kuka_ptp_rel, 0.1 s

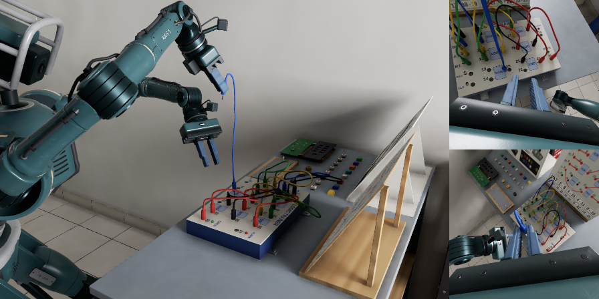R joints 131 20 -94 75 103 -83 41, 542 -49 373, 54 16 -82, 28 -96 0, 11. L joints 102 33 -95 93 111 -52 -17, 524 3 146, 19 -62 -76, -96 -29 -1, 22. Torso joints 267. Base. Camera 314 -1067 600, 21 91 -36, 97 -23 0

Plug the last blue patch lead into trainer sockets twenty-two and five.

R: GRIP(0.2)
